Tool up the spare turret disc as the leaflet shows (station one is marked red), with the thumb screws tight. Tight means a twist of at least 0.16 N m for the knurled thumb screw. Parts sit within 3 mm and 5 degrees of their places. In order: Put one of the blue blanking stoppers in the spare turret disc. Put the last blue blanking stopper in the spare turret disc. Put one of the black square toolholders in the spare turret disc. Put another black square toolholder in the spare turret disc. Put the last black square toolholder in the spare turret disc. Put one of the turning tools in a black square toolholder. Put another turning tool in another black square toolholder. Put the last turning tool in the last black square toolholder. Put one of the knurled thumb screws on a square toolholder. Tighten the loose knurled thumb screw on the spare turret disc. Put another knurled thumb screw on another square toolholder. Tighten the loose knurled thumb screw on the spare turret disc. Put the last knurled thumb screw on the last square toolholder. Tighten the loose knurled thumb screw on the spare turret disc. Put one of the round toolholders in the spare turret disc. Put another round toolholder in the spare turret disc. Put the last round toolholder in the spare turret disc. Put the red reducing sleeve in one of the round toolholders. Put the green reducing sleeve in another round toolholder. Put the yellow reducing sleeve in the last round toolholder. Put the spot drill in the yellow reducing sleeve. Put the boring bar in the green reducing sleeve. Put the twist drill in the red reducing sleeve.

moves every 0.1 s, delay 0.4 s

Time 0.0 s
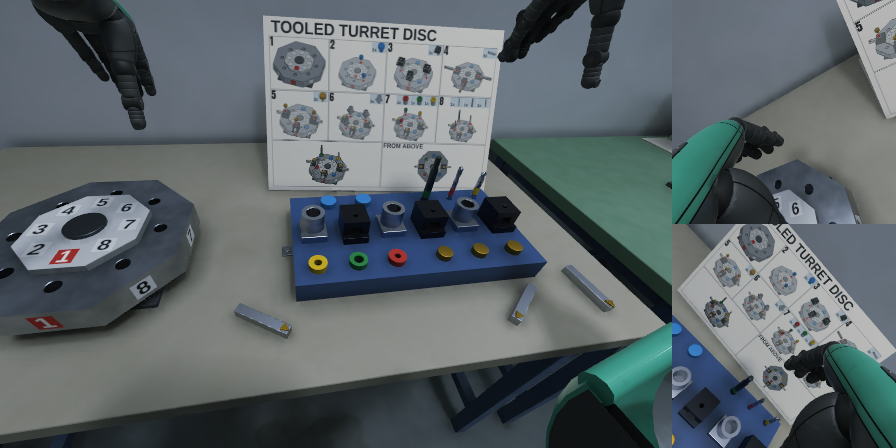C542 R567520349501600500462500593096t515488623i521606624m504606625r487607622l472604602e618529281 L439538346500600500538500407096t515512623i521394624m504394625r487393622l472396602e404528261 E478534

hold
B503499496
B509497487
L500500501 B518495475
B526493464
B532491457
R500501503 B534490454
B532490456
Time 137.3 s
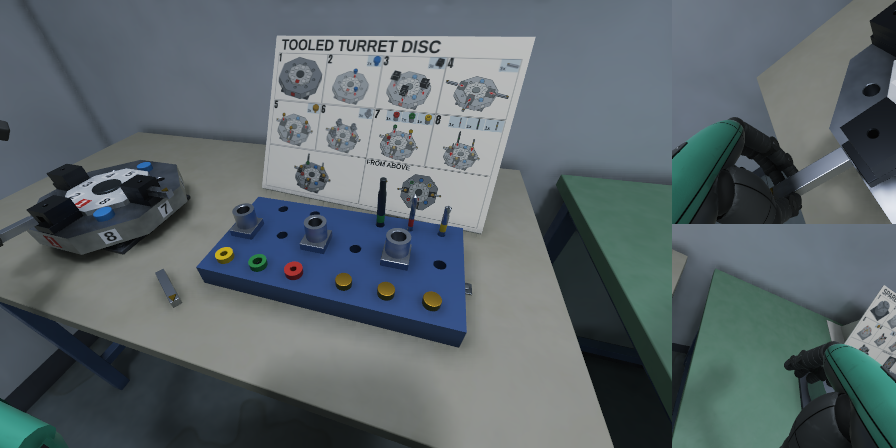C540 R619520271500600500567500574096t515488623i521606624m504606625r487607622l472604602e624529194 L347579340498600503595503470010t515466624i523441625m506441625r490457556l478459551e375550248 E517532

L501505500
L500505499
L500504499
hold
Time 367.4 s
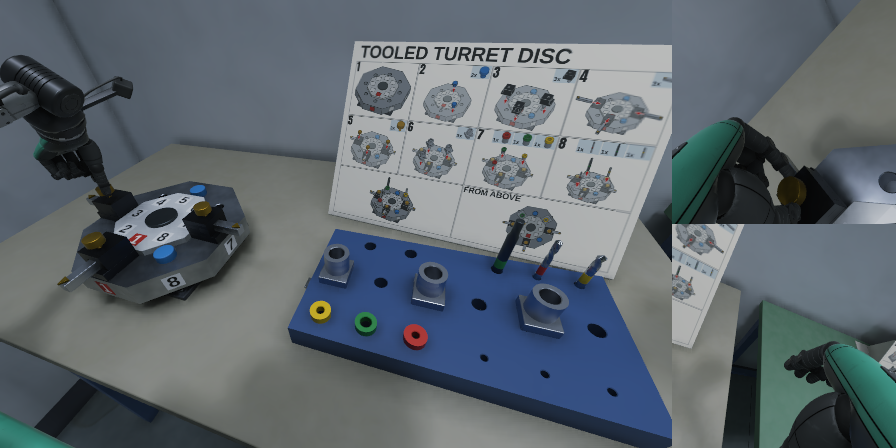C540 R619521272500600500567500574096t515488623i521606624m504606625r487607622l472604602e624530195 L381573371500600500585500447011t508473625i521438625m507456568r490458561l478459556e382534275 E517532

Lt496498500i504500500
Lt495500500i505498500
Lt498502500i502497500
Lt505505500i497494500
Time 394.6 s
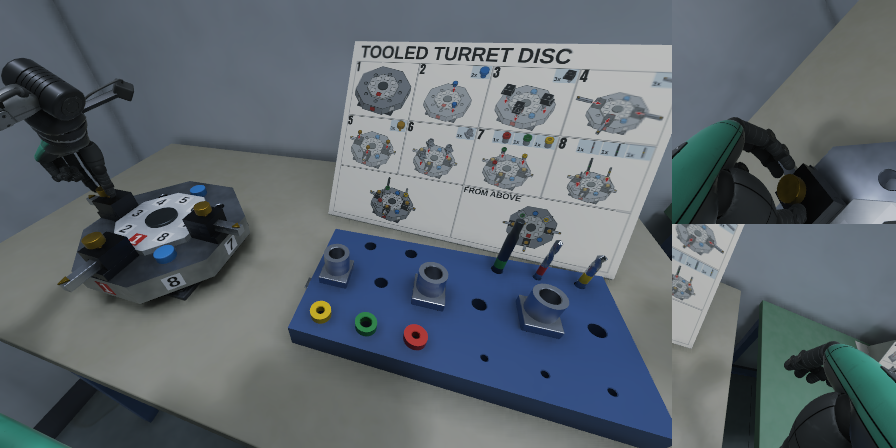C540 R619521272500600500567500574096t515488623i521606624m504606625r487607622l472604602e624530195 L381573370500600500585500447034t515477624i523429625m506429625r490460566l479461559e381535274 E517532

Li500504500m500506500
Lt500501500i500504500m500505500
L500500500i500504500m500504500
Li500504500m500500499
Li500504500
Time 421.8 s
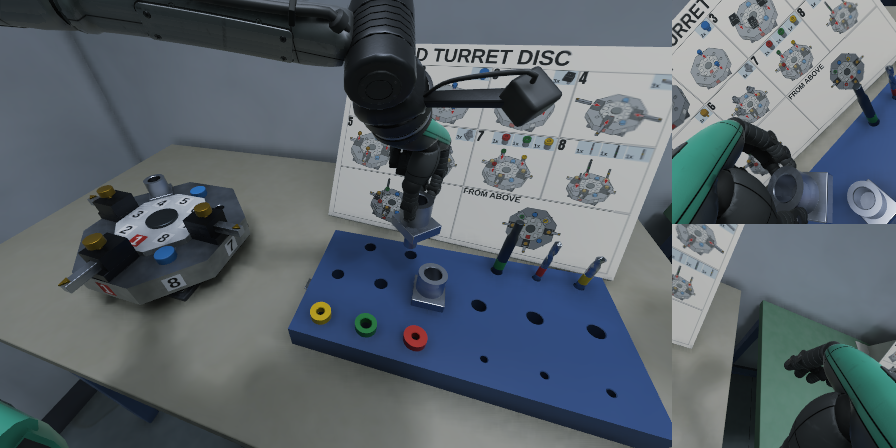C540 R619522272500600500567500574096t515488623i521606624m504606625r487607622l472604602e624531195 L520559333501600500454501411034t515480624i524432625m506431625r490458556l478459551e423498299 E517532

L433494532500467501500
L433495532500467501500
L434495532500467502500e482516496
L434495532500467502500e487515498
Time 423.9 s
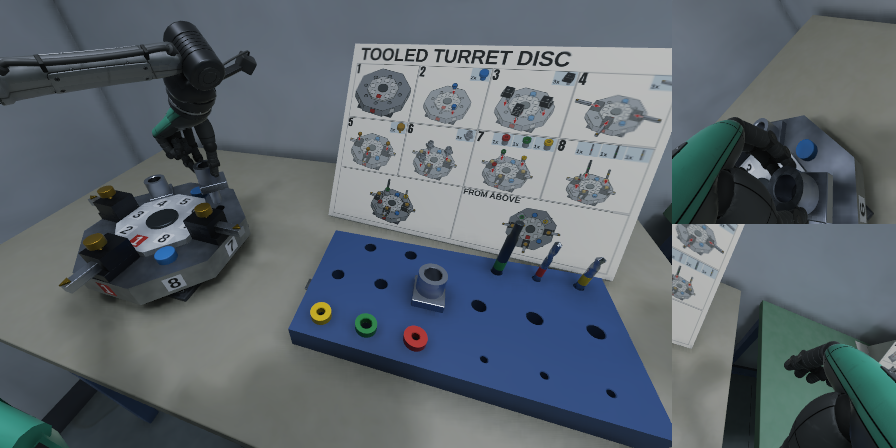C540 R619522272500600500567500574096t515488623i521606624m504606625r487607622l472604602e625531195 L434566374501600500584499446034t515480624i524432625m506431625r490458556l478459551e401516294 E517532

L500503498t502465488m500516493r499499499l500499499
L500503499
L500503499
L500503499
L500504499
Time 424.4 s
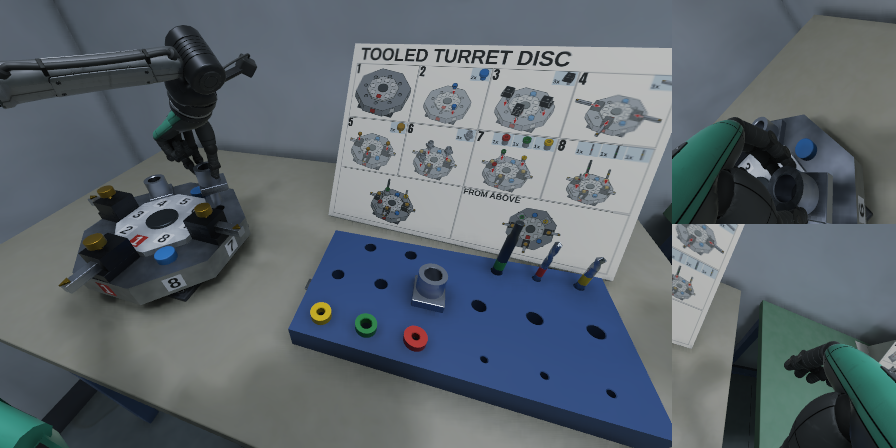C540 R619522272500600500567500574096t515488623i521606624m504606625r487607622l472604602e625531195 L434568374500600502585501448034t515480624i524432625m506431625r490458556l478459551e401516294 E517532

L500504499t504466488i498516495
L500503499
L500503500
L500503500
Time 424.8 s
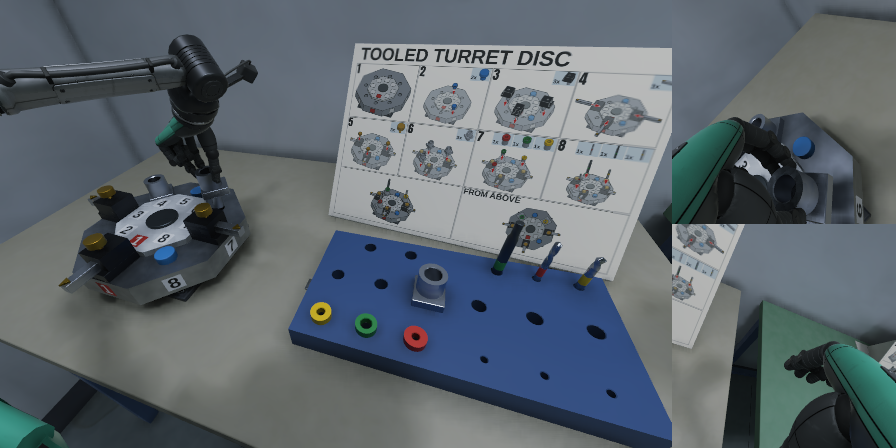C540 R619522272500600500567500574096t515488623i521606624m504606625r487607622l472604602e625531195 L434570374500600502585501448034t513480624i524432625m506431625r489457556l478458550e400517294 E517532

L500504499
L500504499
L500503499t505466489m499517493
L500503499
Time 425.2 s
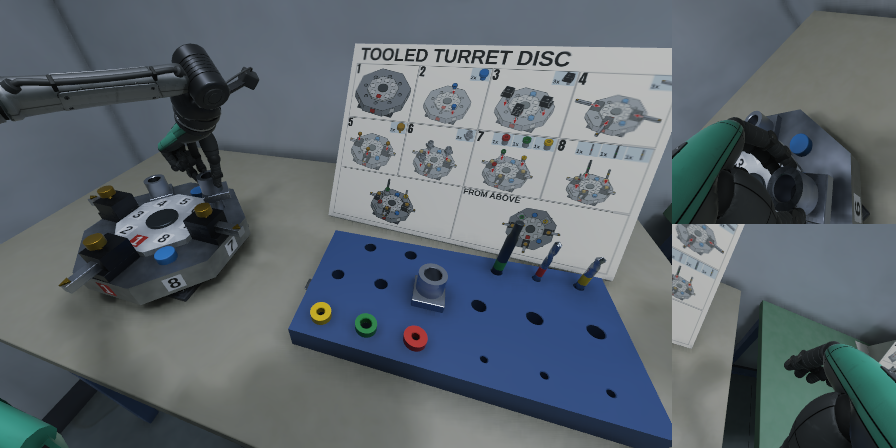C540 R619522272500600500567500574096t515488623i521606624m504606625r487607622l472604602e625531195 L434573374500600502585500448033t513480624i525432625m506431625r489457556l478458550e400518294 E517532

L500503499
L500503499
L500503500
L501504500
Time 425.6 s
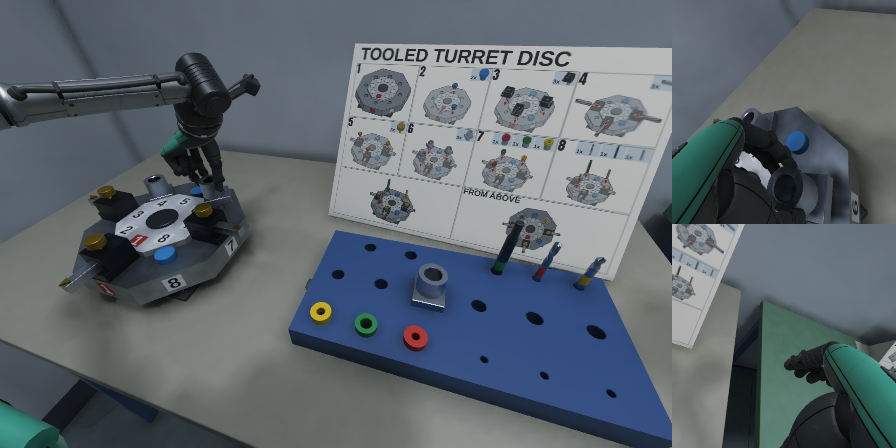C540 R619522272500600500567500574096t515488623i521606624m504606625r487607622l472604602e625531195 L434575374500600502585501448034t514480624i525432625m506431625r489457556l478458550e400519295 E517532

L501504500e500506502
L500503499
L500503499
L500503500
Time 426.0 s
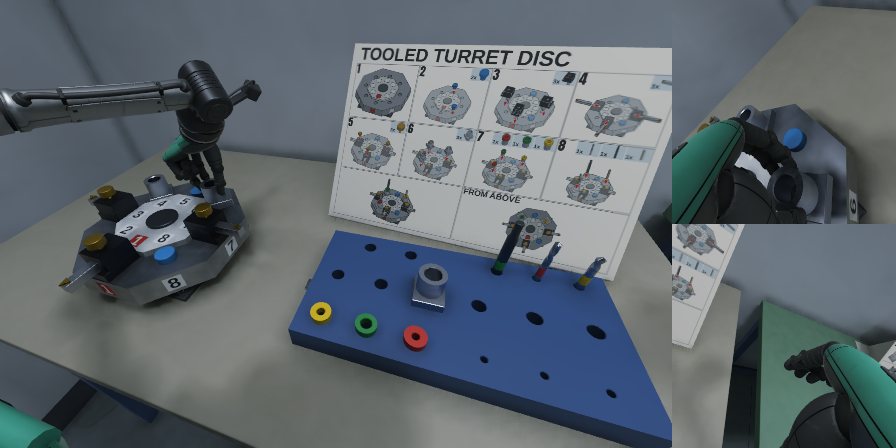C540 R619522272500600500567500574096t515488623i521606624m504606625r487607622l472604602e625531195 L434577374500600502585500448034t514480624i524432625m505431625r489457556l478458550e400519295 E517532

L500504500
Lt506466489i497517495
L501503500
hold
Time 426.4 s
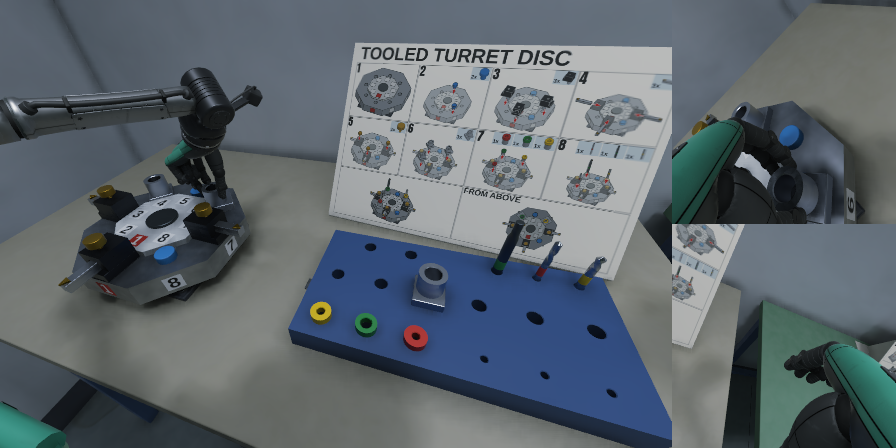C540 R619522272500600500567500574096t515488623i521606624m504606625r487607622l472604602e625531195 L434580374500600502585501448033t514480624i524432625m505431625r489457556l478458550e400521295 E517532

hold
L500498500
hold
hold
hold
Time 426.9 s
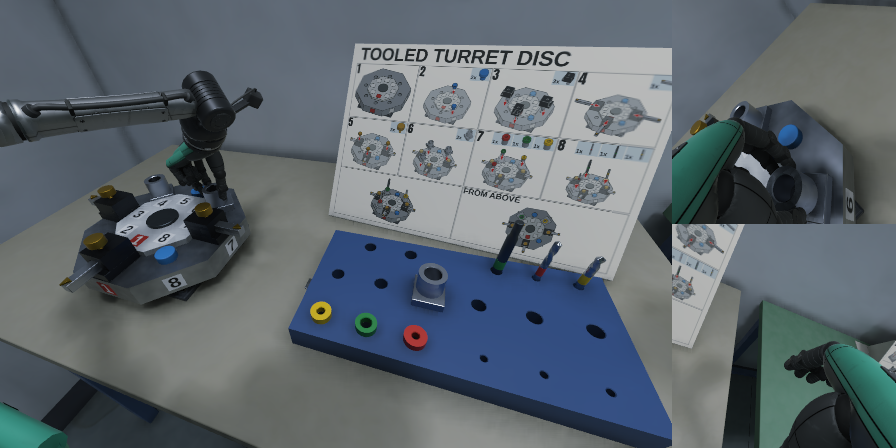C540 R619522272500600500567500574096t515488623i521606624m504606625r487607622l472604602e625531195 L434580374501600502585501448033t514480624i524432625m505431625r489457556l478458550e400521296 E517532

hold
L500498500
hold
hold
hold
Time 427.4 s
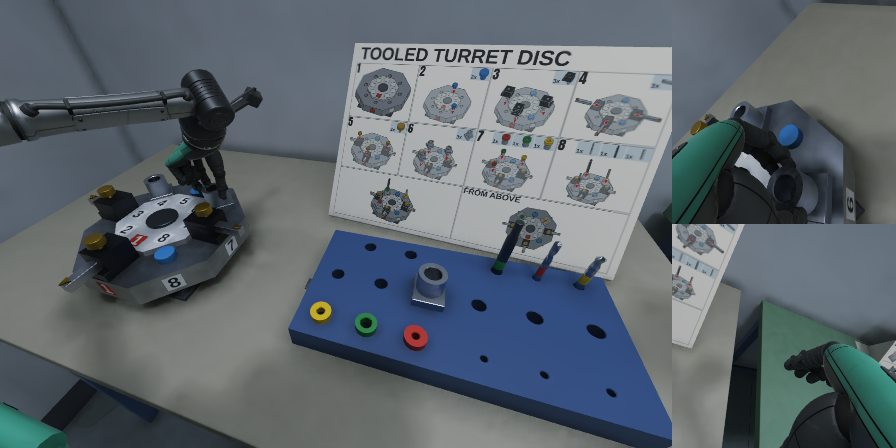C540 R619522272500600500567500574096t515488623i521606624m504606625r487607622l472604602e625531195 L433580374501600502585500448034t515480624i524431625m505431625r489457556l478458550e400521295 E517532

L500500500t503477494i499511497m500511496
Lt501494499i500503499m500503499
Lt500501500i500499500m500499500
Lt500501500i500499500m500499500
Lt500501500i500498500m500498500
Lt500502500i500498500m500498500
Lt501503500i500495500m500495500r500501502l500501501
Lt501501500m501496500r501503503l501502505
Lt500499500r500502506l500501504
Lt500498500r500501504l501501506
Lr500500503
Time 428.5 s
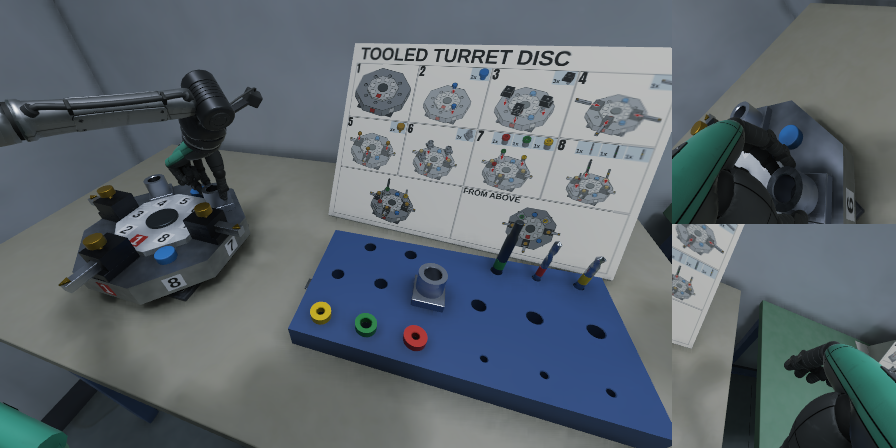C540 R619522272500600500567500574096t515488623i521606624m504606625r487607622l472604602e625531195 L433580374500600502585501448040t515483624i524428626m505428625r489457556l478458550e400521295 E517532

Lt500499500r500500502l501501504
Lt500499500r500500502
Lr500500502
Lr500500502
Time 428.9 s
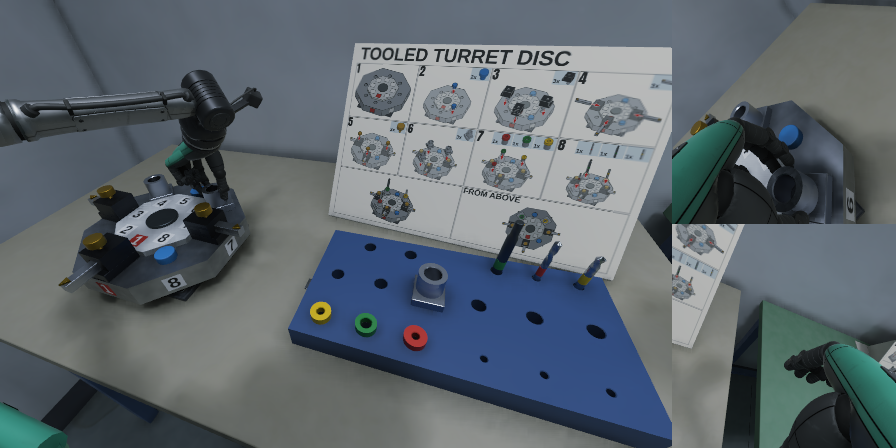C540 R619522272500600500567500574096t515488623i521606624m504606625r487607622l472604602e625531195 L433580374500600502585501448044t515483624i524425626m506424625r490460561l478460556e400521295 E517532

Lt500501500i500499500m500499500r500500502
L500497500t500505500i500494500m500494500r500500502
L501494500
L501488500
L501482499
L506476496
